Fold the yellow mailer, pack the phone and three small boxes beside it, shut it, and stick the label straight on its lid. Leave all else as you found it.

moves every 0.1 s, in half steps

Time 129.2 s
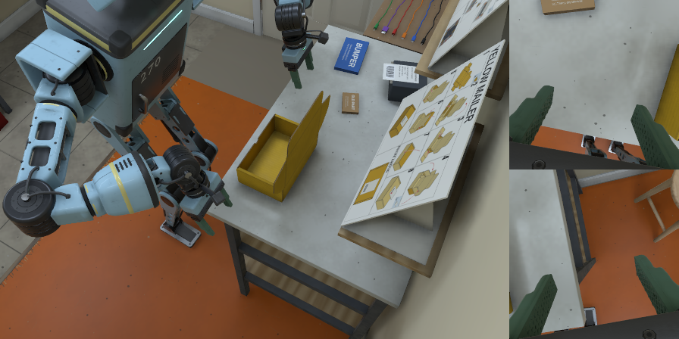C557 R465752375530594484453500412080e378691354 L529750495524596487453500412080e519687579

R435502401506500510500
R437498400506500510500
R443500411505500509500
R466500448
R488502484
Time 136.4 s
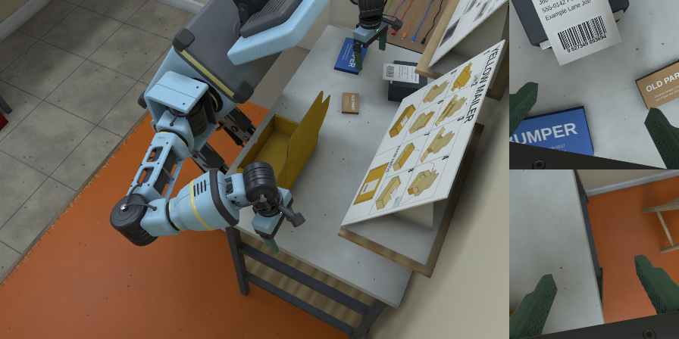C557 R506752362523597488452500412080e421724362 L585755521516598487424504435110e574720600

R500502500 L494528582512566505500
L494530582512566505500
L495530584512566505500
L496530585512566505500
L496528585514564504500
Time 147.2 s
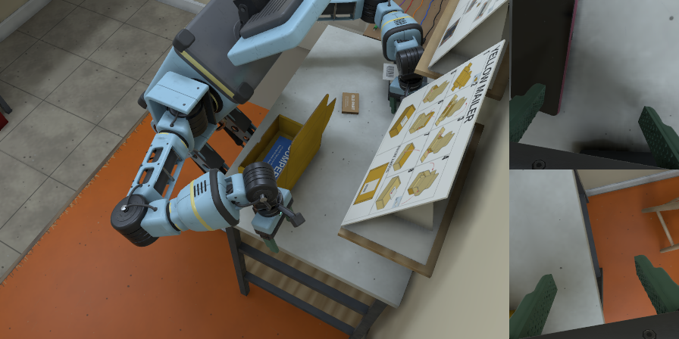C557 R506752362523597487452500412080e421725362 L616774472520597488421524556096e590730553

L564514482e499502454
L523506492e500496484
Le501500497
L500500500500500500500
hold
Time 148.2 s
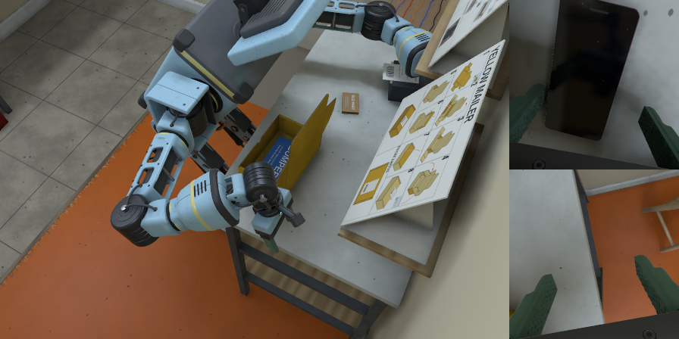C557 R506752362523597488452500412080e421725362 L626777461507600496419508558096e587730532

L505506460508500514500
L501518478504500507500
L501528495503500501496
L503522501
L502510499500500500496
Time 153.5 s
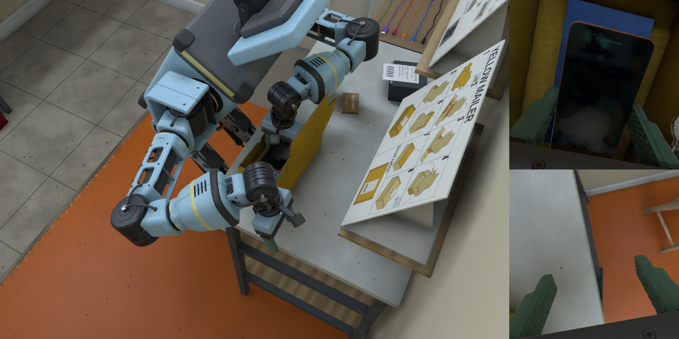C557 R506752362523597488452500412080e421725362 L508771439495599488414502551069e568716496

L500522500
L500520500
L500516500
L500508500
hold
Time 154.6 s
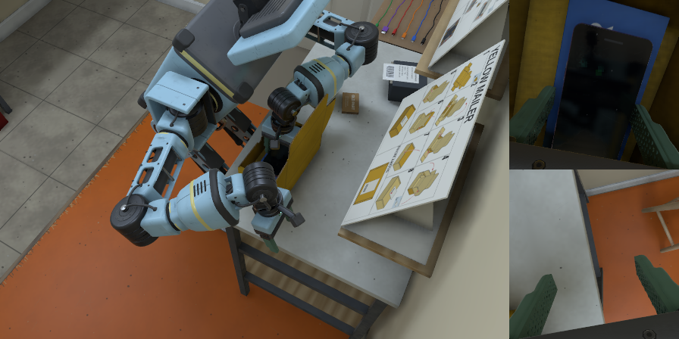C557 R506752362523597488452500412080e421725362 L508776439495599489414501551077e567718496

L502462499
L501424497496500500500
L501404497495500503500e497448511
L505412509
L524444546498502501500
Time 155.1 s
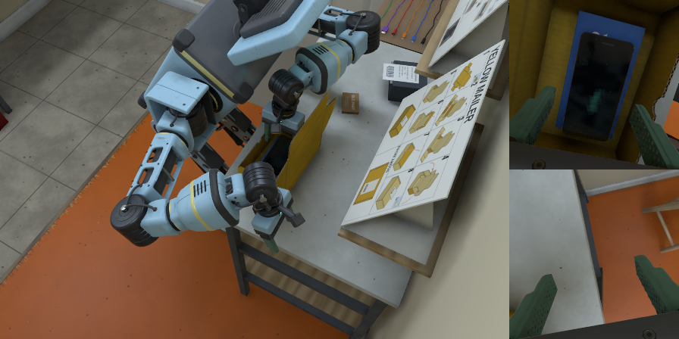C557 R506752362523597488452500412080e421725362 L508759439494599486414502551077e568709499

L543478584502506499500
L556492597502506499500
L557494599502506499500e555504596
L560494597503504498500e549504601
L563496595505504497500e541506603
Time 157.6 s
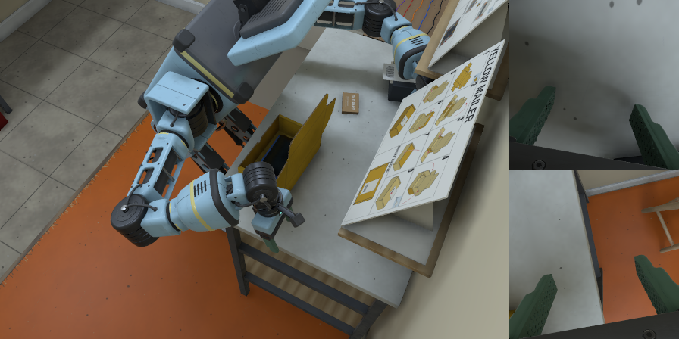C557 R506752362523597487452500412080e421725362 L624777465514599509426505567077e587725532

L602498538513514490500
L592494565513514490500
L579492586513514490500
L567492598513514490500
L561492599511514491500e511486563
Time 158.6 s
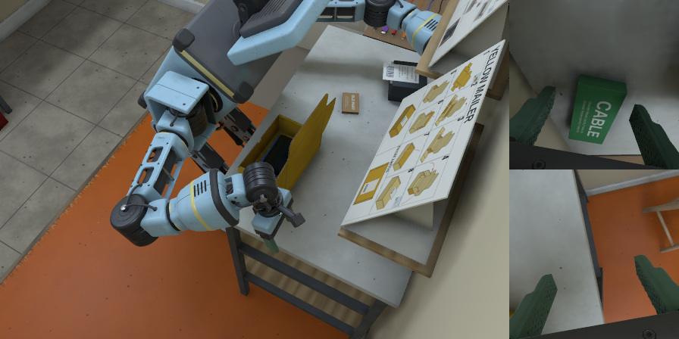C557 R506752362523597488452500412080e421724362 L654775495527594521440500580077e589723542

hold
L501500502498500501500
L508508509495498507500
L516518521491498512500
L521522525487498514500
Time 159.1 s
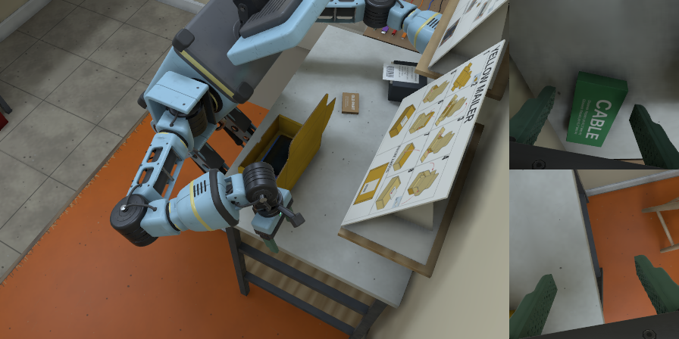C557 R506752362523597488452500412080e421724362 L655777497523596518439500579077e589724542

L521520525489498513496
L512516514493500508500
L504512502
L500506500500500500500
L500502500
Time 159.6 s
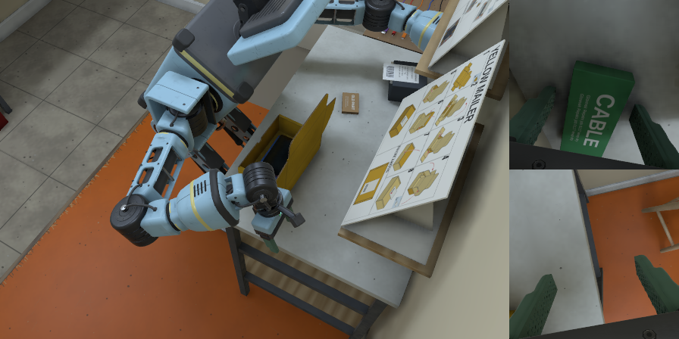C557 R506752362523597488452500412080e421724362 L658781500516598512438500579076e589727541

L500500500500500500496
hold
L500500500500500500496
hold
L500500500500500500496
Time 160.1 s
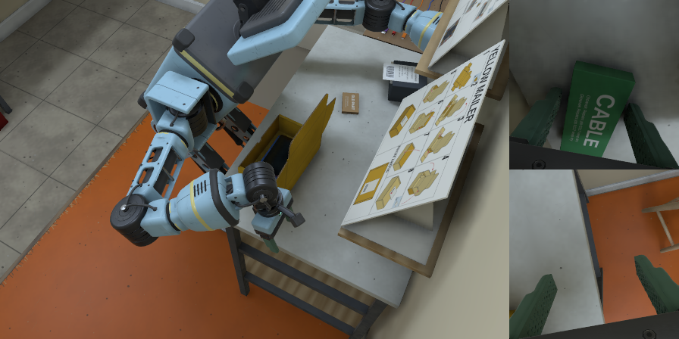C557 R506752362523597488452500412080e421724362 L658781500516598512438500579065e589727541

hold
L501500502500500500496
hold
L500500500500500500496
hold
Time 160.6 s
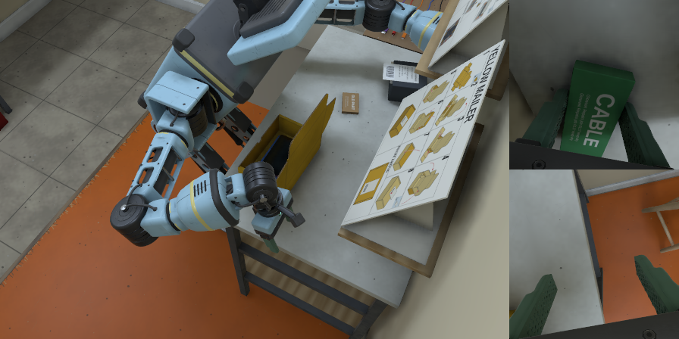C557 R506752362523597488452500412080e421724362 L658781500516598512438500579052e589727541

L500500500500500500496
hold
L500500500500500500496
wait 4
L496488493
L489478481500498500500
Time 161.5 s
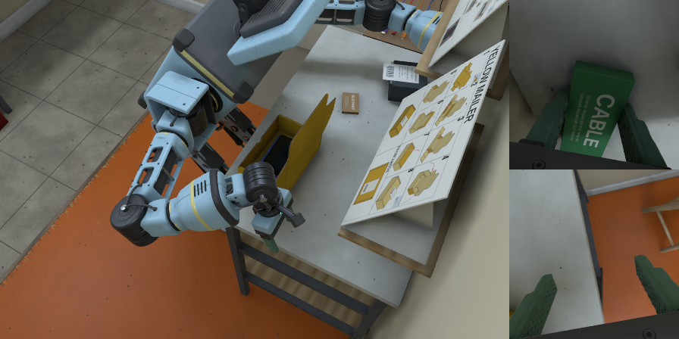C557 R506752362523597488452500412080e421724362 L658780500516598512438500579049e589726541

L469480451498496501500
L452492419496492505500
L443498404494490506500e490496450
L440498403494490506500e487494450
L437496407494490506500e486496451
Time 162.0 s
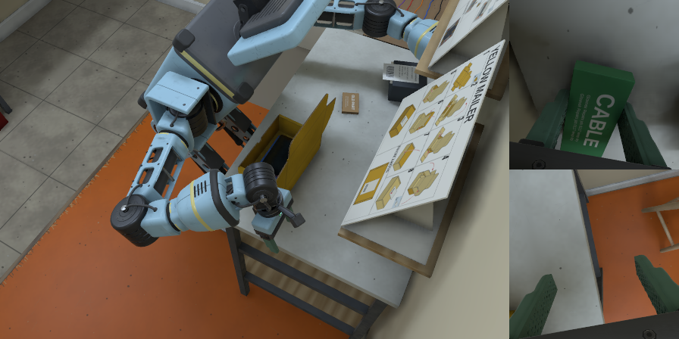C557 R506752362523597488452500412080e421725362 L646777480512599510433501574049e587725531

L433498411492488507500
L422498425492488507500
L408496444491488505500
L400494474493490504500
L397494501495490503500e515496558
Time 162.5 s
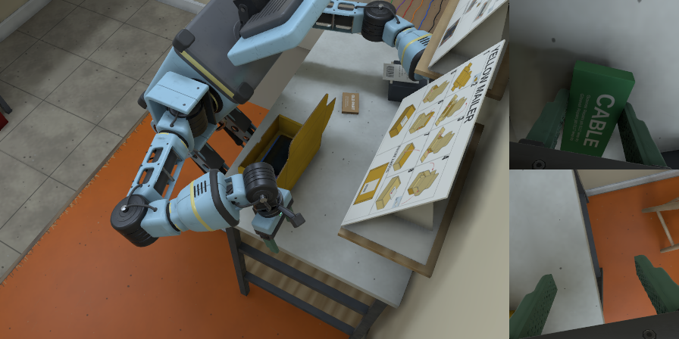C557 R506752362523597488452500412080e421725362 L624776463508600504425503567049e587725530

L396494520495492503500e514494565
L397492533495492503500e512500569
L397490541495492503500e508498567
L398488542495492503500
L399480544496492505500
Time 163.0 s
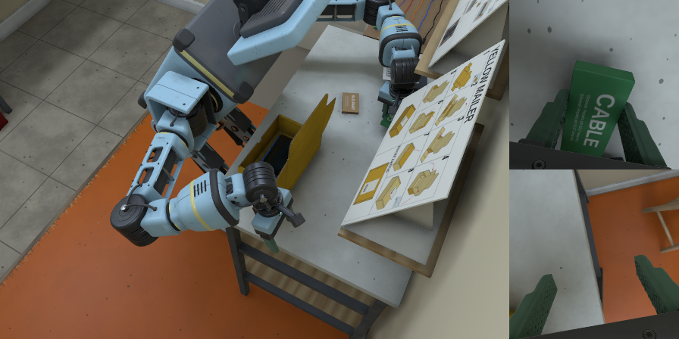C557 R506752362523597488452500412080e421724362 L596774470507600499421506560049e589724547

L400474543498494504500
L403466544499496503500e499482535
L406460545e498474529
L408456545500498504500e497476523
L410452544e497470518
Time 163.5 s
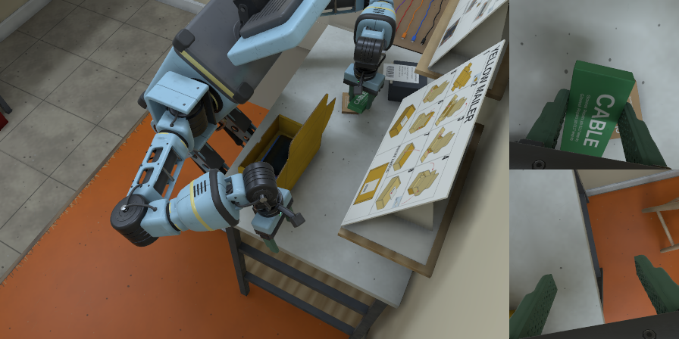C557 R506752362523597488452500412080e421724362 L571764482505600498418505557049e589720556

L409450538500498504500
L405450531
L402456510499498503500
L401464488498496504500
L405472462496496505500
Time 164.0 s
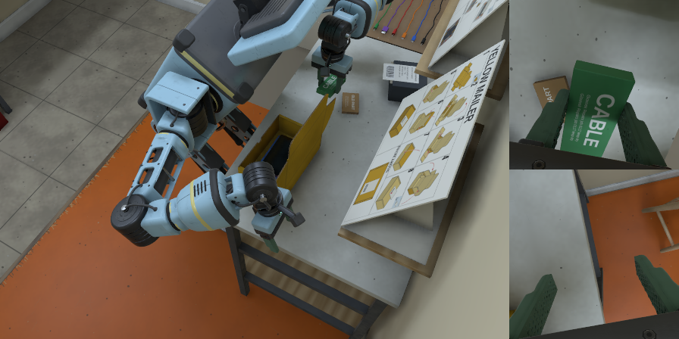C557 R506752362523597488452500412080e421725362 L545753486503600497417504555049e588711550

L411482440494498506500e483464406
L418492425494498506500
L425498416494498506500
L431502411493498504500
L436502408493498504500
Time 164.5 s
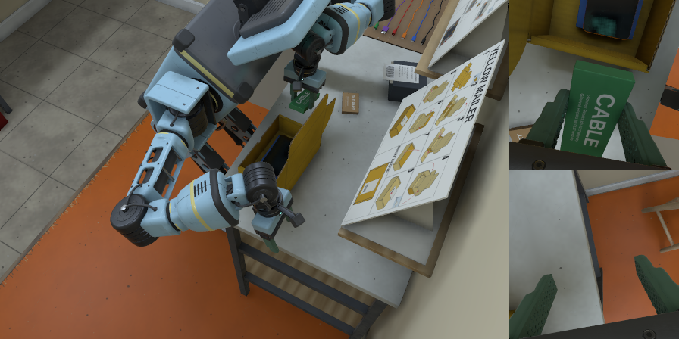C557 R506752362522597488452500412080e421725362 L524750467499600492415503553049e581705522

L438504407493498504500e454490411
L441506405493498504500
L444508403492498502500
L448512405492498502500
L466532436497498499500
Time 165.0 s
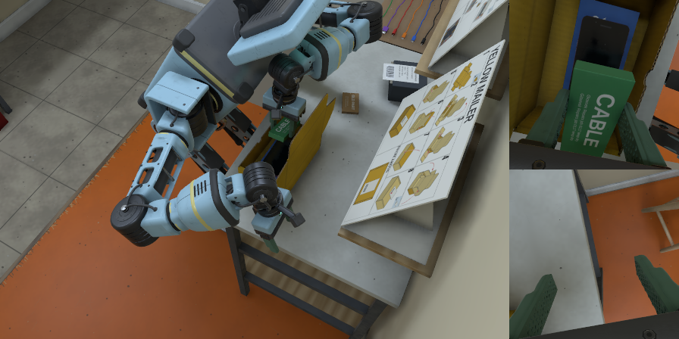C557 R506752362523597487452500412080e421725362 L509752444496599488414503551049e567704500

L488554475502500499500
L502564496503500498500e498526488
L503564501504500495500e496520489
L500554500e497520490
L500542500e501522495
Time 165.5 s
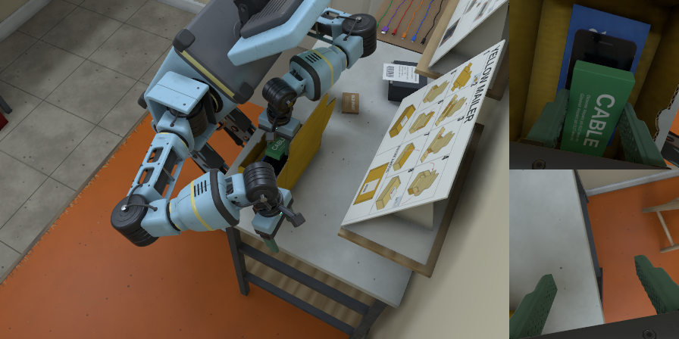C557 R506752362523597488452500412080e421725362 L506768439499599490414504551049e565711495

L503534501e504516500
L501534502
L500524500
hold
hold
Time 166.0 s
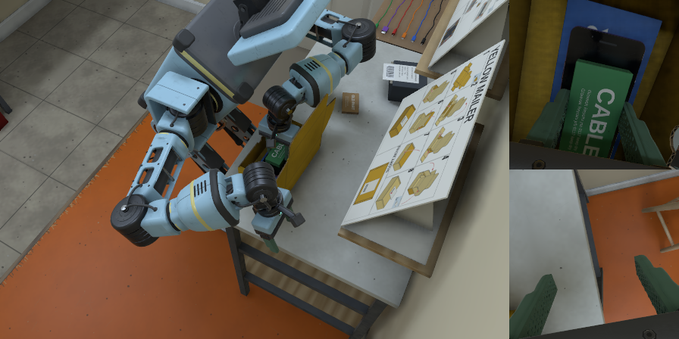C557 R506752362523597488452500412080e421725362 L506774439499600491414504551049e565714494

L500504500498500501510
L500504500498500501509
hold
L501500497
L501484497
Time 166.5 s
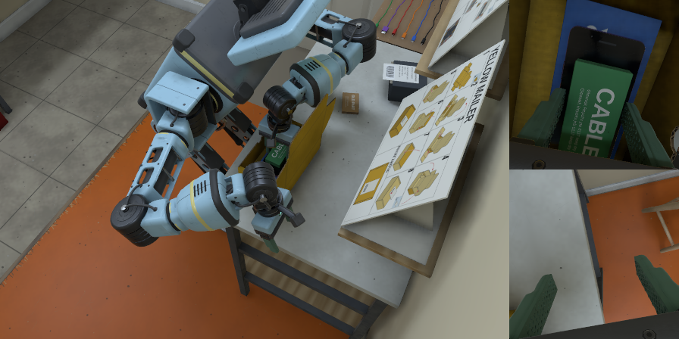C557 R506752362523597488452500412080e421725362 L506774439498599490414504551058e565714494

L501452497497500502500
L500424500495500503500
L501416502495500503500
L510430517496500505500e514466529
L529460555e539478556
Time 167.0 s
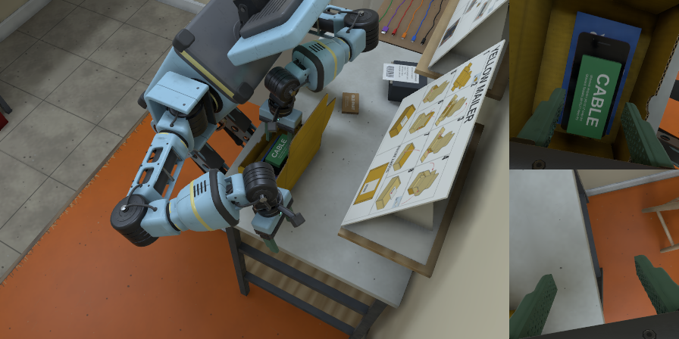C557 R506752362523597488452500412080e421725362 L507759439496599486414504551058e567707498

L546486584501498502500
L555496593503496501500
L557500592504492500523
L555504593504490500500
L556510595506488499500e539504597
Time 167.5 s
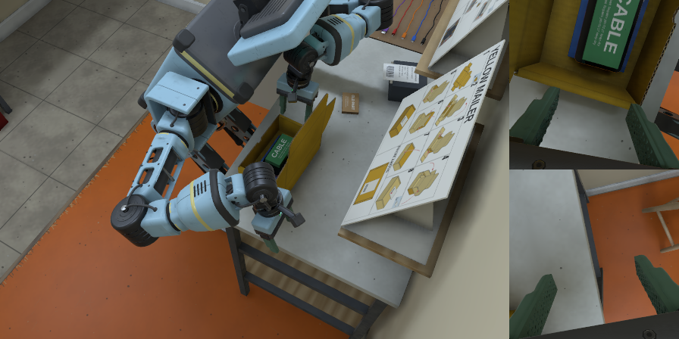C557 R506752362523597488452500412080e421725362 L521755464496599487411502546076e581707521

L558516594506486499500
L561520587506484499500
L571522579506484499500
L580524567509484500500
L589526555509482500500
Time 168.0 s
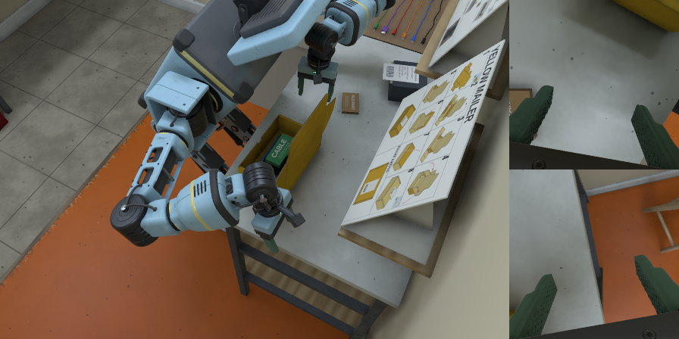C557 R506752362523597488452500412080e421725362 L539761486498600492406501534081e588713549

L596526547508482498500e501526594
L596524539506482499500e495520584
L597524537506482499500
L599524536508482498500
L581520530506486499500
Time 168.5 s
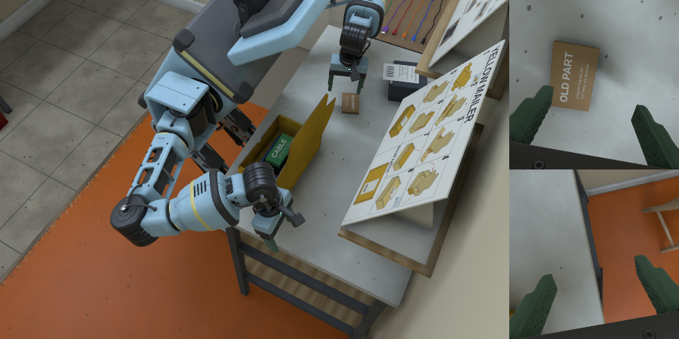C557 R506752362523597488452500412080e421725362 L562767496499600497402500519081e587720571

L542510517
L509502504502498499500
hold
L499500498
hold
L501502497
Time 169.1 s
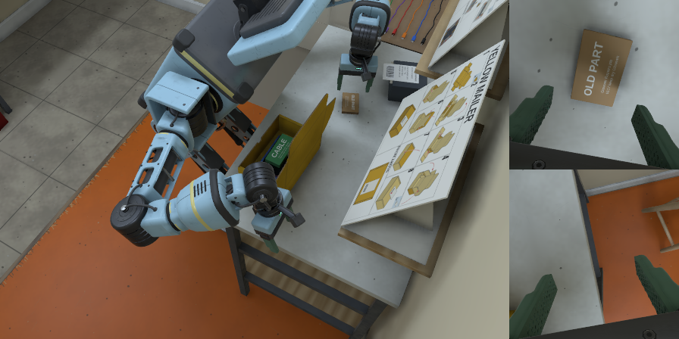C557 R506752362523597488452500412080e421725362 L570769499500600500401500514081e586721574

L495522480
L492548461500498500500
L494556469
L498550488500500500496e504518491
L499532498
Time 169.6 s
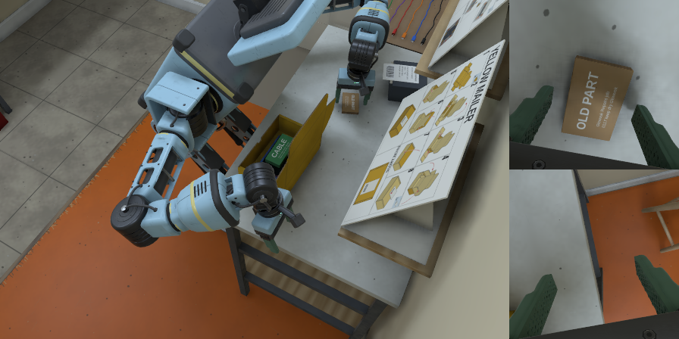C557 R506752362523597488452500412080e421725362 L569778493500600500401500513081e588725567

L500516500
L500506500499500498496
hold
L501500502500500500496
hold
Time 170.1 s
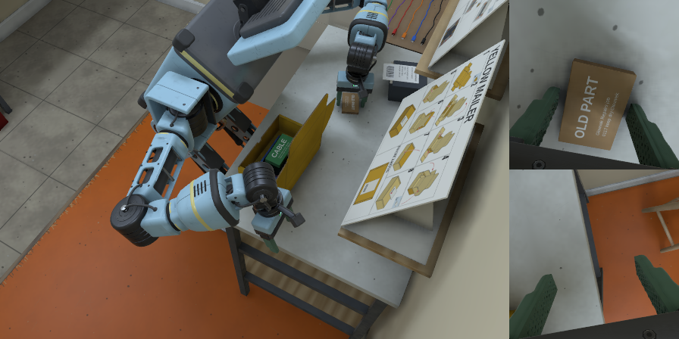C557 R506752362523597488452500412080e421725362 L569781493500600500401500514069e588726568

L500500500500500500496
hold
L500500500500500500496
hold
L500500500500500500496
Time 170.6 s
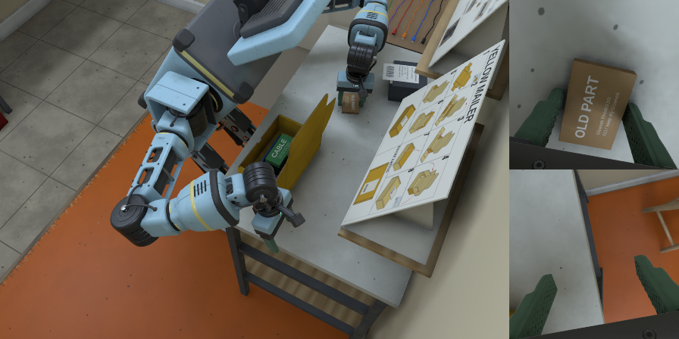C557 R506752362523597488452500412080e421725362 L569781493500600500401500514061e588726568

hold
L500500500500500500496
hold
L500500500500500500496
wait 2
L500478500
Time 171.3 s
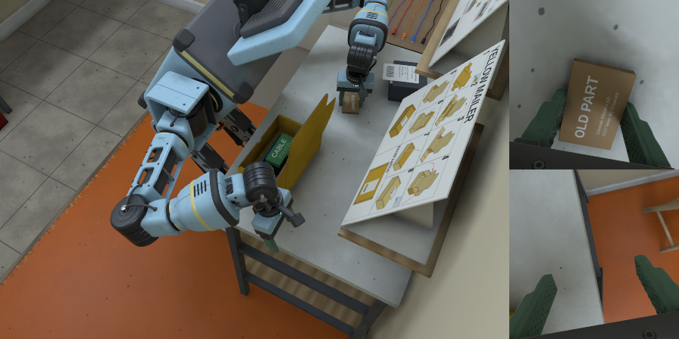C557 R506752362523597488452500412080e421725362 L569781493500600500401500514054e588726568

L494456497
L455448486497508502500
L414456475494518501500
L396460472491522500500e505468444
L392460472492522502500
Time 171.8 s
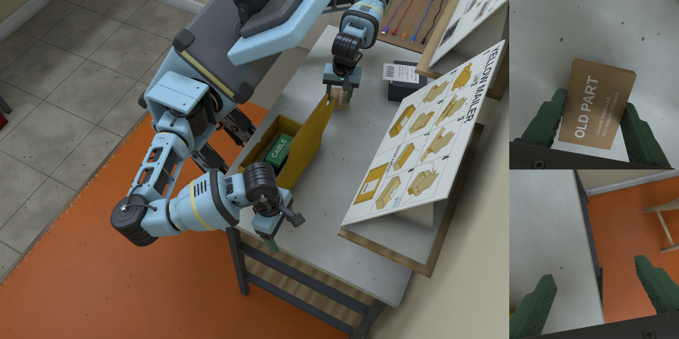C557 R506752362523597488452500412080e421725362 L554770489500600495403501524054e589720560

L394458468492520502500
L399456461492520502500
L408458444492520502500
L419460427492518502500
L431466411492516502500e468468392
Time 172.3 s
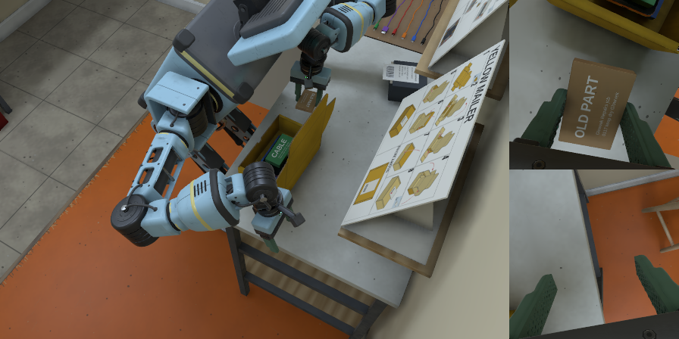C557 R506752362523597487452500412080e421725362 L529758476498599489409502541054e586711534

L437472402495516503500e464476396
L441484400495514503500e459490399
L441498400495512503500e452494403
L449514398496506500500
L462532402496502498500
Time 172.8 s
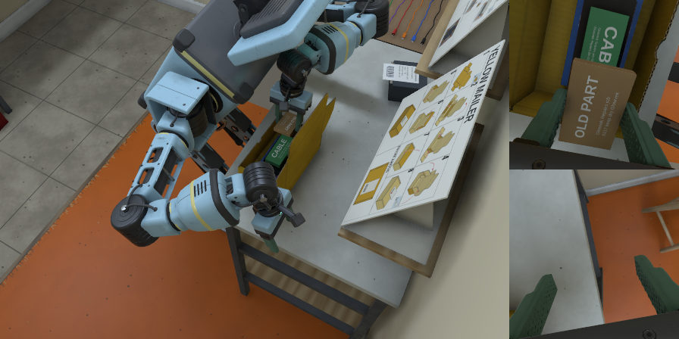C557 R506752362523597487452500412080e421725362 L514755452494599486414502551054e574707507

L480556437503500494500
L496570477509500492500
L502562499
L504544502501500497510
L501522502501500497509
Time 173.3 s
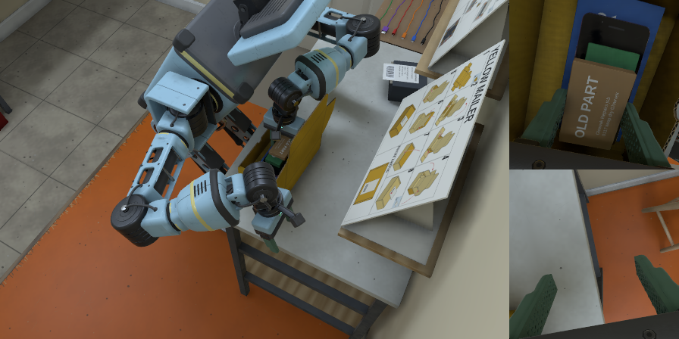C557 R506752362523597488452500412080e421725362 L510769441498599490414504551054e568713498

hold
hold
L502498499498498501500
L502476499497498502500
L500450500493500504500
